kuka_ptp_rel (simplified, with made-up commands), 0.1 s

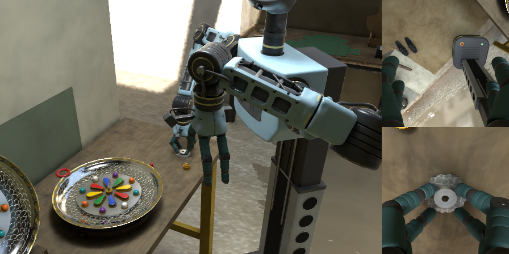R joints 51 90 -109 125 48 -46 83, 228 -362 25, 0 0 -100, 86 -51 0, 24, tips 19 -20 131, 19 20 131, -19 20 131, -19 -21 131. L joints 161 74 -131 118 118 -107 131, 354 323 457, 0 0 -100, 0 -100 0, 112, tips 19 66 131, 19 -66 131, -19 -66 131, -19 66 131. Torso joints 807. Base. Camera 567 944 919, -24 -83 -50, -96 27 1

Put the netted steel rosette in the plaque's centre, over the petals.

R: GRIP(19.0)
R: SET_thumb({thumb_x 0.0, thumb_y -2.5, thumb_z 1.0})
R: SET_index({index_x 0.0, index_y 5.5, index_z 1.0})
R: SET_middle({middle_x 0.0, middle_y 4.4, middle_z 1.0})
R: SET_ring({ring_x 0.0, ring_y -3.5, ring_z 1.0})
